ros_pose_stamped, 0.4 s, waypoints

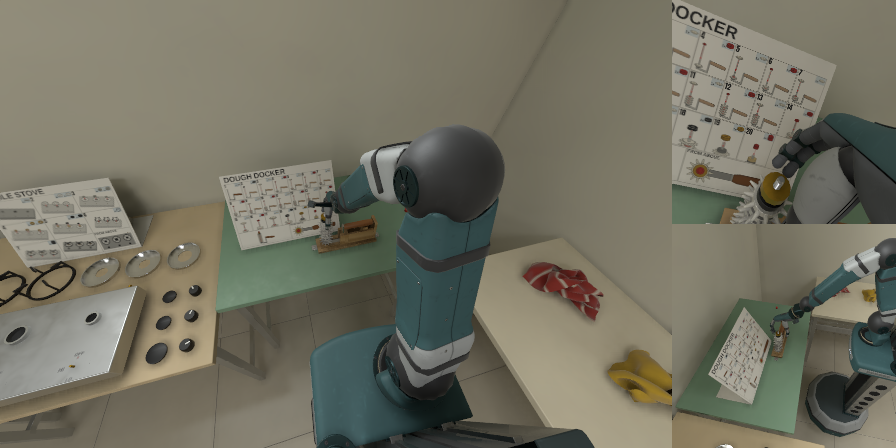R 551 104 185, 7 30 -95, 97 -24 0, 61, tips 2 -4 122, 24 72 125, 7 73 126. Base. Head -10 50. Camera 14 159 778, 63 -11 -77, -17 -98 0
pose: {position: {x: 0.5511, y: 0.1040, z: 0.1851}, orientation: {x: -0.778, y: -0.607, z: -0.124, w: 0.099}}
gripper: {position: 0.0614}
thumb: {thumb_x: 0.0024, thumb_y: -0.0037, thumb_z: 0.1216}
index: {index_x: 0.0240, index_y: 0.0725, index_z: 0.1252}
middle: {middle_x: 0.0066, middle_y: 0.0730, middle_z: 0.1255}
base: {forward: 0.0000, left: 0.0000, turn_left: 0.000}
head: {pan: -0.174, tilt: 0.874}

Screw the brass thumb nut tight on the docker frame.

pose: {position: {x: 0.5522, y: 0.1055, z: 0.1851}, orientation: {x: -0.776, y: -0.611, z: -0.123, w: 0.097}}
gripper: {position: 0.0378}
thumb: {thumb_x: 0.0147, thumb_y: 0.0205, thumb_z: 0.1247}
index: {index_x: 0.0240, index_y: 0.0723, index_z: 0.1251}
middle: {middle_x: 0.0072, middle_y: 0.0734, middle_z: 0.1253}
